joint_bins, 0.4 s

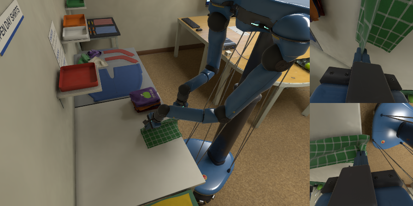R joints -27 -21 114 2 -84 111, 306 -93 86, 13 10 -99, -99 -11 -14, 2. L joints -28 12 78 8 -63 -146, 540 -55 100, 35 -32 -88, -8 93 -37, 6. Torso joints 796. Base. Camera 752 678 1023, -24 -69 -68, -95 31 3

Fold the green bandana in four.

113 135 111 130 139 143 0 141 122 124 144 140 113 0 128 128 128 128
